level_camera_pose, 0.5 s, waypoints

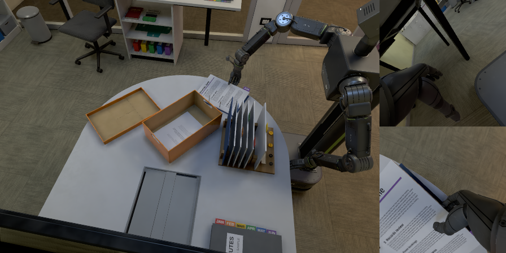R 282 1114 1121, -42 63 -65, 33 77 54, 30, tips 13 19 104, 18 62 105, 3 61 105, -11 63 102, -24 63 92. L 700 1413 664, 0 100 0, 98 0 -18, 81, tips 13 10 103, 18 -89 104, 3 -90 105, -11 -90 102, -24 -88 86. Base. Camera 1914, 1 82 57, 100 -1 0
R570779530458563435533577554030t500500500i500500500m500500500r500500500l500500500 L675853416500600500598500482081t500500500i500500500m500500500r500500500l500500500 B500500500

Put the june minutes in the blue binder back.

R573780535467579448543562566027i500497500m500499500r500497500l501499500
